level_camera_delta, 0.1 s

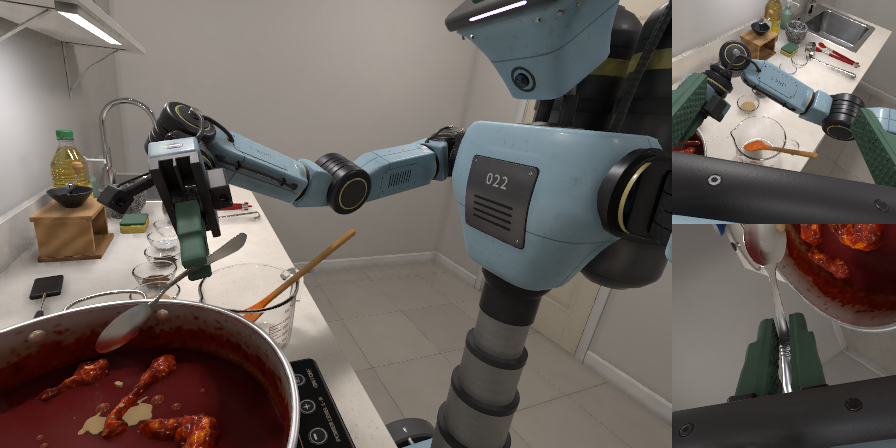R -119 146 294, 39 44 -81, 2 88 48, 10. L 99 -130 352, -75 29 60, 64 6 77, 110. Camera 395, 3 32 95, 100 -9 0

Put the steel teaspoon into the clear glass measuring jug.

R499501500491506485491 L500500500
